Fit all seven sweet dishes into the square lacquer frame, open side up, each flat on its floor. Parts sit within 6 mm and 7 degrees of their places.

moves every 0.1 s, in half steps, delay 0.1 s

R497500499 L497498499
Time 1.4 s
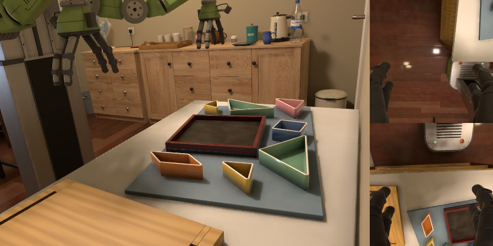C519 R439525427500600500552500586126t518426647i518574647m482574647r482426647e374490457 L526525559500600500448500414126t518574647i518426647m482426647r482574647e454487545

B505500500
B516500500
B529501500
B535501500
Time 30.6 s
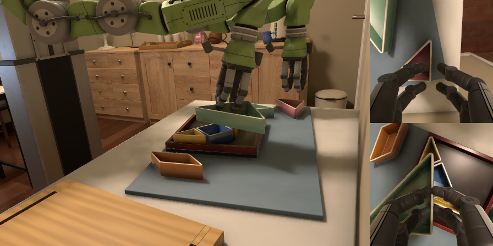C519 R521550421472596494493504600000t518495645i518508645m482507645r482494645e461493437 L582558477500600499558500581016t519516647i518484647m482484647r482516647e509499506

R466498565500590500500 L496496500500500500500
R469500557501584502500i500458467m500458466
R471504553501576502500
R474508545501564502500
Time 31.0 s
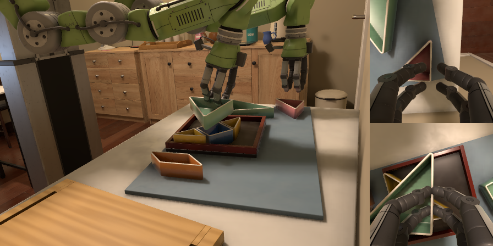C519 R514550437475596514562505578000t518495645i518508645m482507645r482494646e453498439 L582557478500600500558500581016t519516647i518484647m482484647r482516647e509499506

R479508538501552502500
R484506526501538502500
R489506517501526502500 L497498499
R493504508501514502500
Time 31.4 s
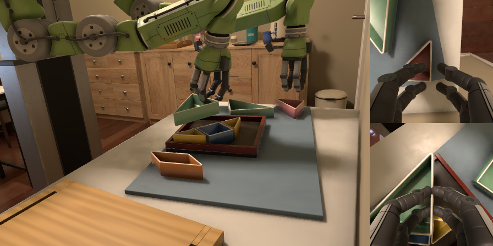C519 R510552445481596523587505549000t518495645i518508645m482507645r482494646e446505441 L582557478500600500558500581016t519516647i518484647m482484647r482516647e509499506

hold
hold
hold
R496504500498498501500 L494512501
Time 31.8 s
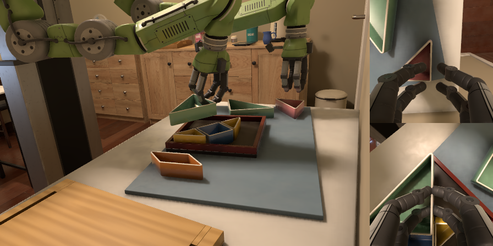C519 R510553446482595525590506543000t518495645i518508645m482507645r482494646e445506441 L582557477500600500558500581016t519516647i518484647m482484647r482516647e510499506

R496512497496496502500 L491526500t500496500i500503500m500503500r500497500
R496522497e504502500 L491538500t500494500i500505500m500505500r500495500
R499526498e500502500 L493538499i500506500m500505500r500495500
R499528498e504506498 L494532501502500499500t500494500i500506500m500505500r500495500e500506500
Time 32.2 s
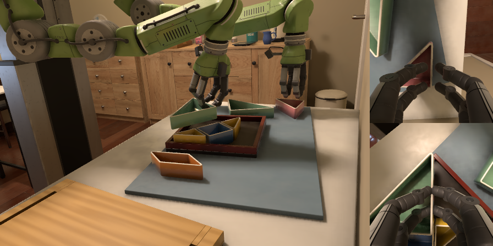C519 R510556446481595523589507545000t518495645i518508645m482507645r482494646e445507441 L581562477500600500558500581011t519513647i518486647m482486647r482514647e509501506

R500524496e505508497 L496520500t500494500i500506500m500505500r500495500e501498497
R499522494e504506495 L497508499t500494500i500506500m500505500r500495500e502494499
R498522496m500458467r500543463e504508498 L496504500500500500500t500500499i500501500m500506500r500494500e502498499
R497520499 Lt500486493i500520490m500519491r500482491e502498499
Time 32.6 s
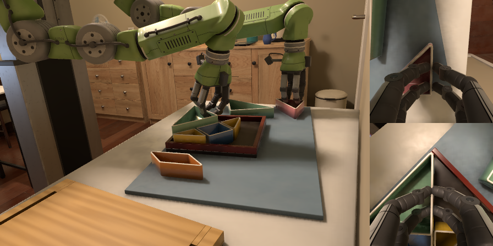C519 R510562445481595523589507545000t518495645i518508645m482507645r482494646e445509441 L581567477500600501558499581000t519508648i518491648m482491647r482508647e509502506

R496516502t500524485i500466477m500466477r500535474 Lt500473483i500537475m500535476r500466476
R497510499t500509496i500487494m500487494r500514493 Lt500465475i500546460m500545461r500455461
R496504500t500499500i500500501m500500501r500500501 Li500545461m500544462r500457463
R497500499t500499500i500501500m500501500r500499500 Li500545462
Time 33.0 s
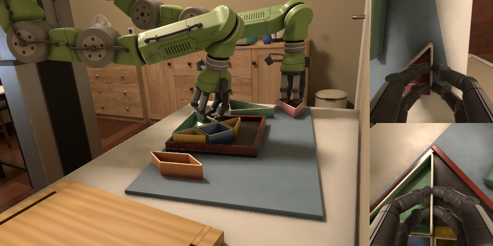C519 R510566446481595523589507545000t518494646i518508645m482508645r482493646e445511441 L581568477500600501558500581000t519506646i518493646m482493646r482506646e509502506

Rt500499499i500501499m500501499r500499499 Lm500543463
Rt500499499i500502499m500501499r500499499 Lr500458464
Rt500496499i500505500m500504499r500495499
Rt500494500i500506501m500506500r500493500
Rt500495501i500504501m500505501r500495500
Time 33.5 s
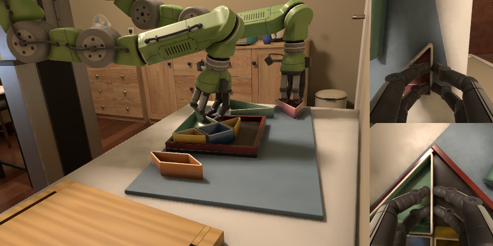C519 R510566446481595523589507545005t518490645i518511645m482511645r482490646e445511441 L581568477500600501558500581000t519506646i518493646m482493646r482506646e509502506

Ri500501501m500502501r500497501 L496496500
R497488499 L496486500
R496478500 L497470499
R496464500 L498446501
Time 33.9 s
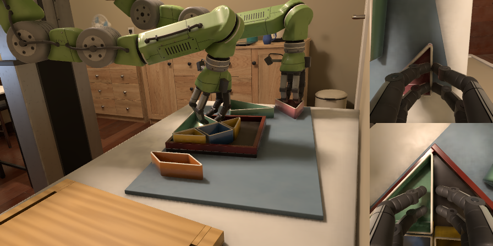C519 R510565445481595523589507545013t518485646i518515646m482515646r482485647e445511441 L581567477499600501558500581000t519506646i518493646m482494646r482506646e509502506

R495458498t500498500i500502500m500502500r500499500 L495430498
R493460486501494497500e497462495 L487432489500508500500e503484496
R485470467499488494500e499476494 L476446472500516500500e496486484
R476482445497482490500r500499500 L464464451500526500500
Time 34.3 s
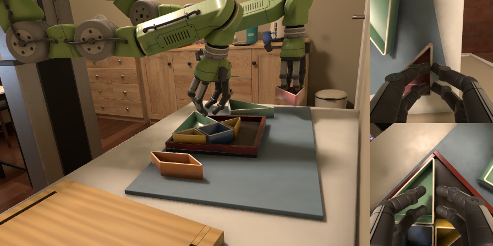C519 R510558445481596523589507546016t518484646i518516646m482516646r482484647e445505441 L580556477500600500560500580000t519506646i518493646m482494646r482506646e508500505

R468490424496474488500 L451478431500536500500
R460496406495468487500 L437490413499548503500
R456498392493464486500 L429492402499556503500t499468477
R452500385492460484500 L422498392499562503500
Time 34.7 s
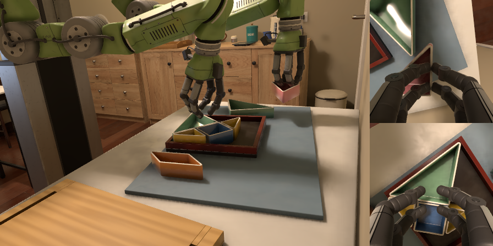C519 R504555430486597518580501560017t518484646i518517646m482517646r482484647e438504437 L571551463500600500578500563000t519506646i518493646m482494646r482506646e504499499

R451498383492456484500 L419496387498564501500
R452500385490458485500 L417498383498564501500
R454502389488460486500 L418498385498564501500
R459506399487464489500 L420498388498562501500
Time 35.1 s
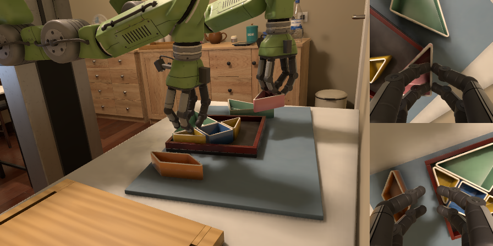C519 R495556406493599509559496581017t518484646i518517646m482517646r482484647e429505431 L555551440499600500597501523000t518506646i518493646m482493646r482506646e496499488

R465506415489468492500 L426500396498558501500
R474506437491476496500 L435502410498552501500
R482504457494484497500e490480489 L445502425499544503500e489484470
R490502480 L458502445498532501500
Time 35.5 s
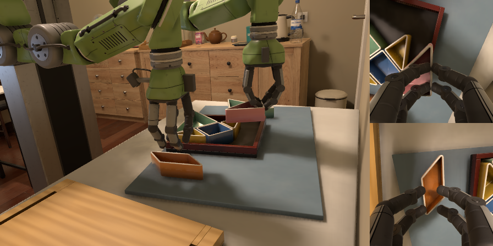C519 R488557387499600502539499592017t518484646i518517646m482517646r482483647e424507427 L540551418498600501598502481000t518506646i518493646m482493646r482506646e490493476

L473500465500522500500
L485498485
L494496497498504501500
hold
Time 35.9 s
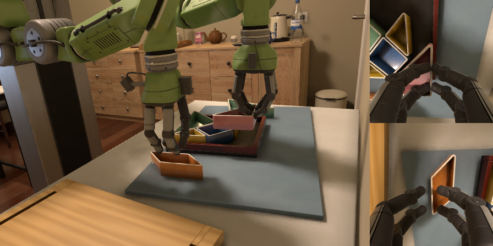C519 R487557384500600501536500593017t518484646i518517646m482517646r482483647e423504427 L534552409498600501593502464000t518506646i518493646m482493646r482506646e488490470

hold
hold
hold
R501498502 L499498507
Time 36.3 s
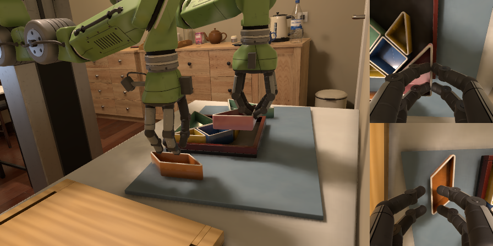C519 R487557385500600500536500593017t518484646i518517646m482517646r482483647e423504427 L534552409498600501593502464000t518506646i518493646m482493646r482506646e488491470

R502498504
hold
L498496505
hold
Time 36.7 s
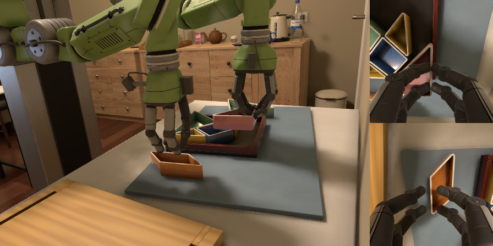C519 R487558385500600500536500593017t518484646i518517646m482517646r482483647e423504427 L534552409498600501593502464000t518506646i518493646m482493646r482506646e488491471

hold
R498512501499498498500 L497506504
R498528501t500502500i500498500m500498500r500503500 L496516505502500499500
R498540501t500504500i500495500m500496500r500505500 L496524505
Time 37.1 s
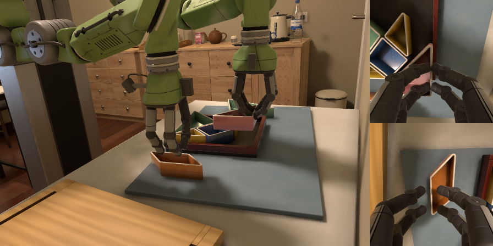C519 R487559385500600500535500594017t518484646i518517646m482517646r482484647e423505427 L534553410498600501593502464000t518506646i518493646m482493646r482506646e488491471

R499540503t500504500r500505500 L496526505
R499532503t500504500i500495500m500496500r500506500 L497526506
R497520504t500504500i500495500m500496500r500506500 L496524509
R497510504t500504500i500495500m500496500r500506500 L496524509
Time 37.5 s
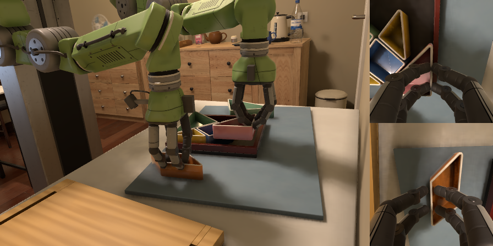C519 R487566384500600500535500594008t518488646i518512647m482513646r482489647e423509427 L534558410498600502593502464000t518506646i518493646m482493646r482506646e488493471

R499504503t500504500i500495500m500496500r500506499 L497522506
Rt500504500i500499500m500496500r500501499 L499518503
Rt500505498i500491496m500492497r500509496 L498514501t500475485i500537474m500536474r500466476
Rt500518490i500472484m500473485r500528484 L498510501t500491496i500514494m500514494r500487494
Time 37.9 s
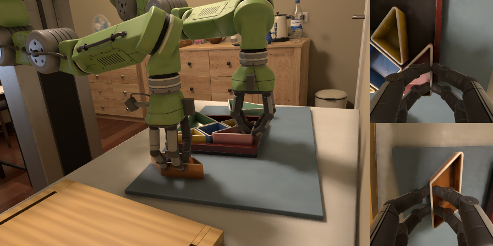C519 R487568385500600500535500594001t518492647i518509647m482510647r482492647e422510427 L534564410498600502593502464000t518506646i518493646m482493646r482506646e488495471

Rt500529480i500459468m500459469r500542468 L498506501t500501500i500500501m500500501r500500501
Rt500532477i500455463m500456464r500545462 L499500503t500501500i500499500m500499500r500501500
Rt500531478i500456463r500544463 Lt500501499i500499499m500499499r500501499
Lt500501499i500498499m500499499r500501499
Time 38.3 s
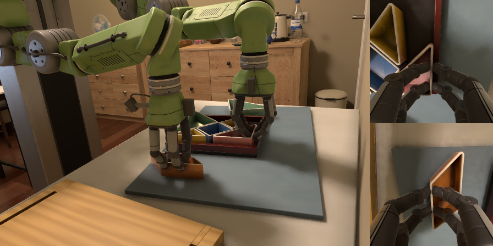C519 R487568385500600500535500594000t518494645i518507646m482508646r482495646e422510427 L534565410498600502593502464002t519508647i518491647m482491647r482509647e488494470

Lt500505499i500495499m500495499r500505499
Lt500507500i500494500m500493500r500507500
Lt500505501i500496500m500495500r500505501
R499496503 Lr500503501
